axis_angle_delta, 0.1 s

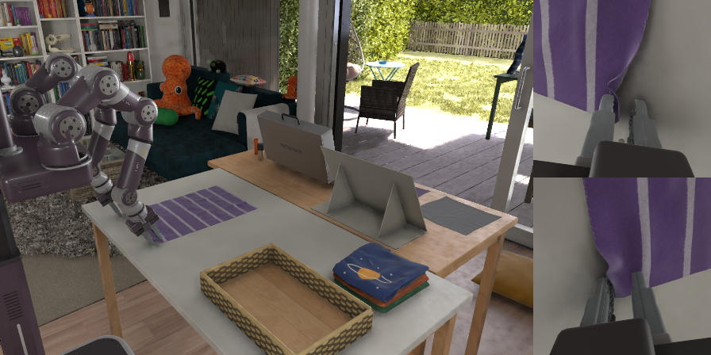R 311 -136 820, 41 9 -91, 91 7 42, 21. L 305 142 819, 40 -8 -91, -91 7 -40, 18. Base. Camera -221 -1433 1602, 58 72 -38, 78 -63 0

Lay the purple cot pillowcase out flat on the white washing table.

right position: -0.3 -0.1 0.1; rotation: -0.30 0.96 0.01 2.8; gripper: 2.7
left position: -0.2 0.0 0.2; rotation: 0.23 0.97 -0.02 2.6; gripper: 2.7
base: 0.0 0.0 0.0
